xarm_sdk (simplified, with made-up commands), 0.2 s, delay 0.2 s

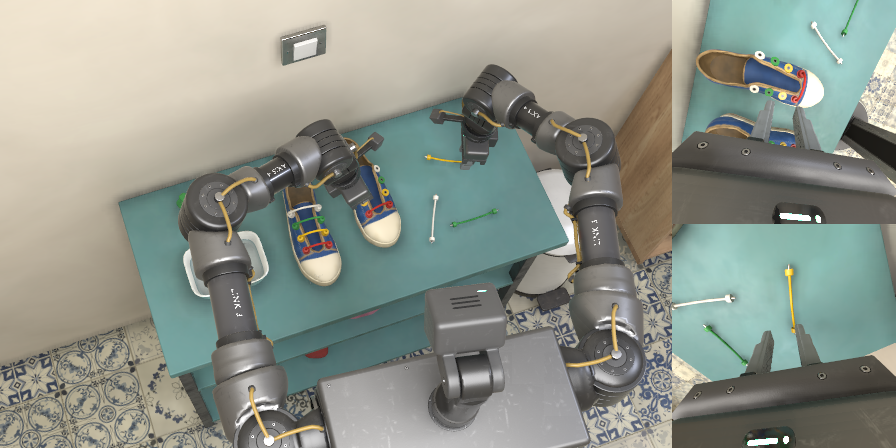R 639 -269 861, 1 4 -100, 97 -25 0, 31. L 576 -15 942, 8 -30 -95, -97 -24 0, 28. Base. Camera -175 261 2674, 37 -11 -92, -23 -97 3
right.set_servo_cartesian([639.4, -269.4, 860.6, -179.7, -2.4, 75.3])
right.set_gripper_position(239)
left.set_servo_cartesian([576.0, -15.0, 941.8, -180.0, -17.9, -76.0])
left.set_gripper_position(213)
base.move(0.0, 0.0, 0.0)

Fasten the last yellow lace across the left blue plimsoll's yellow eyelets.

right.set_servo_cartesian([648.0, -288.9, 854.1, -180.2, 0.1, 71.7])
left.set_servo_cartesian([576.2, -15.4, 941.4, -180.0, -17.9, -76.0])
base.move(0.1, 0.0, 0.0)
